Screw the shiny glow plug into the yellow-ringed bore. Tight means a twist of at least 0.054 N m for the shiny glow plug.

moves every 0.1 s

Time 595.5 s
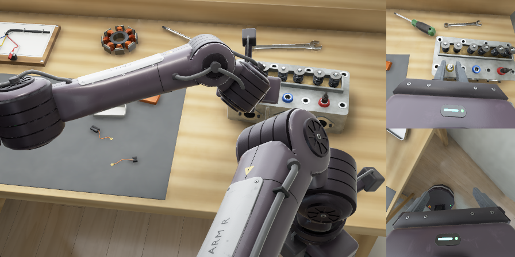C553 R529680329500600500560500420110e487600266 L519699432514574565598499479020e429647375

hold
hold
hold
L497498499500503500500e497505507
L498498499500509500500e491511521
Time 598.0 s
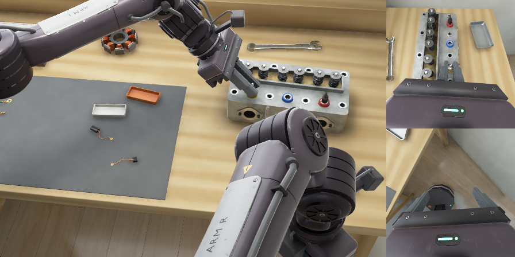C553 R528679329500600500560500420110e486600266 L521699430565574480471499404011e413645400

L497499499501509500500
L497498499501508500500
L497498499501505500500
hold
hold
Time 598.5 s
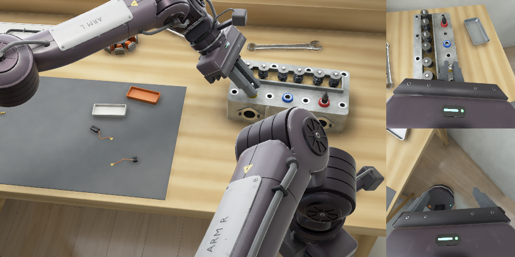C553 R528679329500600500560500420110e486601266 L521699429562574473461499408011e418644394

hold
L497498500501500500513
hold
hold
L496499499500499499500
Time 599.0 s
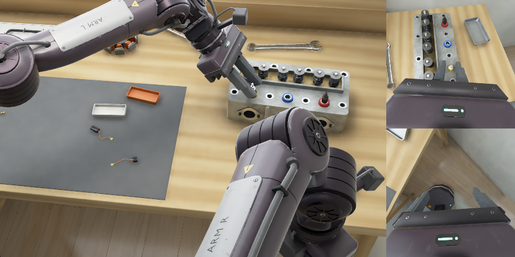C553 R529679329500600500560500420110e486600266 L521699430562574474461500408024e418644394

L496500498500498499500
L497501498500493500500e491500511
L497501497500488501500
L496500497500486500500
L497500499500480500500e471514527
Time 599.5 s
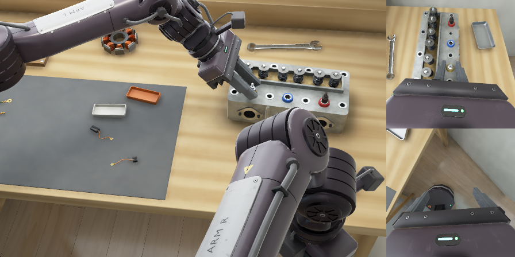C553 R528680329500600500560500420110e487600265 L521700430566574487480500402024e409645404

L497499501500474500500
L498498499500470499500
L499498500500465500500
L499499501500462500500
L499499500500461500500
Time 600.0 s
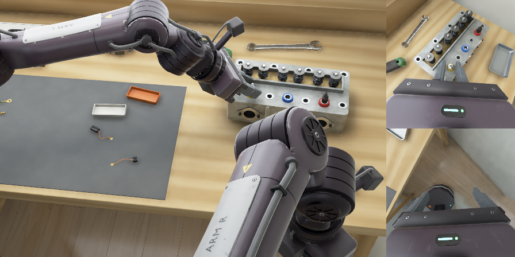C553 R528679329500600500560500420110e486600266 L520699431561574529544499410024e402651409

L498500501500461500500
L498499501500461500500
L497499500500462500500
L497498499500466500500
L497498500501471501500e540489443
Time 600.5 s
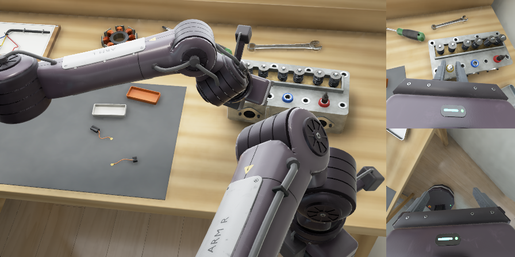C553 R529680329500600500560500420110e486600266 L520699432529574561591498459024e420650391

L496499499501477501500e530491449
L494501498500483501476e519493461
L493501499500491501500
hold
hold
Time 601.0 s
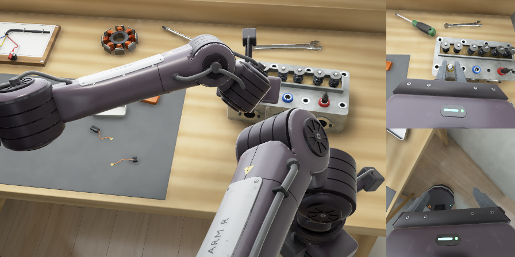C553 R529679329500600500560500420110e486600266 L519699432514574566598500479018e429647375

hold
hold
hold
L497499499500505499500e495507514
L498499499500511499500e487514528
L498499499499517500500
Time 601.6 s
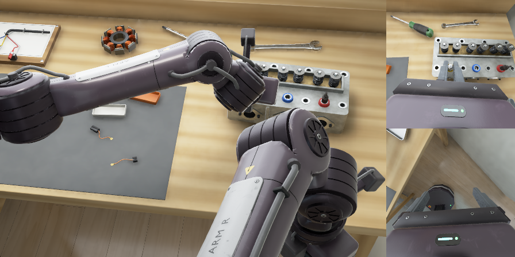C553 R529680329500600500560500420110e486601266 L520699432520574564596499471012e426650382

L498499499500520500500
L498500499500521500500
L498500499500522500500
L498500499500522500500
L498500499500522501500
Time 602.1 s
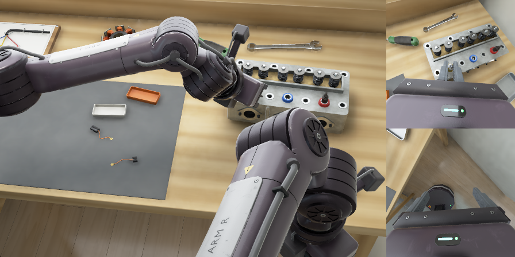C553 R529679329500600500560500420110e486601265 L520699431542574553579499439011e412655400

L498500499500522501500
L498500498501522501500
L498500498501521501500
L498500498500521501500
L498500498500522500500
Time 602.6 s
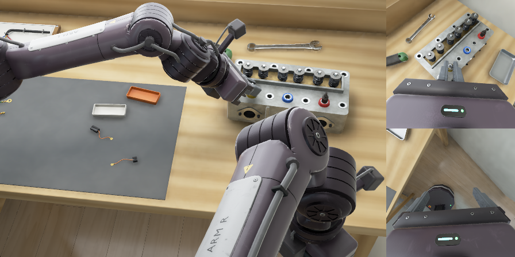C553 R528679329500600500560500420110e486601266 L521699431561574529544500410011e403656408

L498500498500522500500
L498500498500522501500
L497500498500521501500
L497500498500520500500
L497500498501518500500
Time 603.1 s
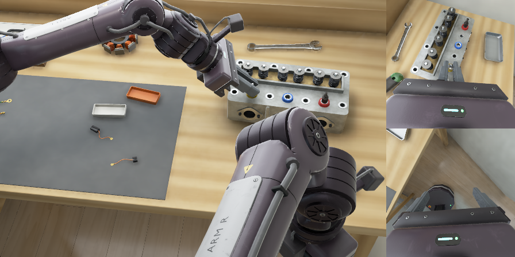C553 R528680329500600500560500420110e486601266 L521699430568574502504499400011e401654409

L497500498501513501500e512487492
L497500499500509501500
L497500499500505500500
hold
hold
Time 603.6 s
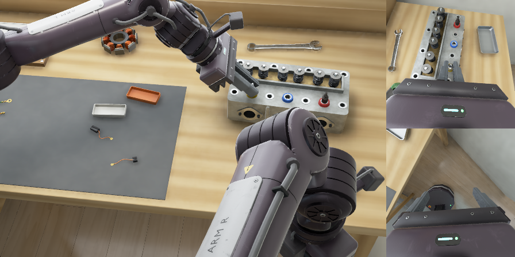C553 R528679329500600500560500420110e486600265 L521699430567574492489500401011e404651407

L497500499500500501513
hold
hold
hold
L498499499500499500500
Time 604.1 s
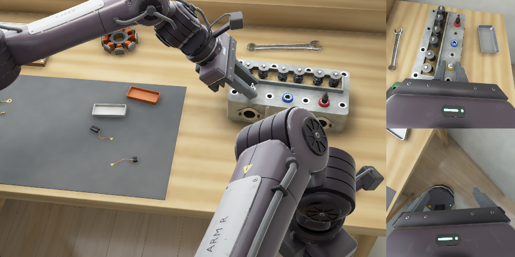C553 R528679329500600500560500420110e486601266 L520699430566574492489499401024e405650407

L499499499500491500500
L499499500500482500500
L498499500500473500500
L498498501501467499500e500508499
L498499501501465499500
